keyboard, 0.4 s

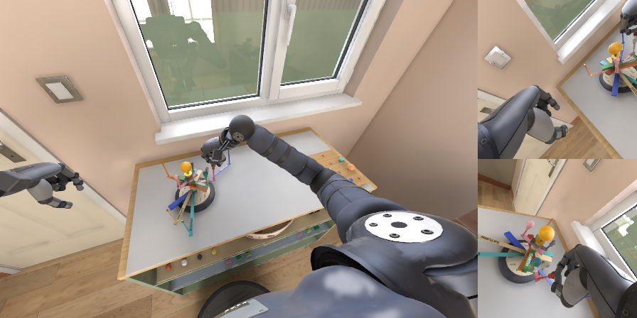R -96 450 408, -2 100 2, -89 -3 46, 0, tips 17 41 105, 20 50 106, 6 43 68, -10 40 60, -21 39 54. L -423 354 217, 0 100 2, 11 2 -99, 20, tips 15 -22 125, 15 -72 126, 6 -43 74, -10 -40 66, -21 -39 60. Base. Head -26 46. Camera 624, 0 72 70, 100 0 0

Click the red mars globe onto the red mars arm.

R> a7 r19 s2 z2 thumb -5 -31 19 index -8 32 19 middle 0 0 5 ring 0 -1 5 little -1 0 3
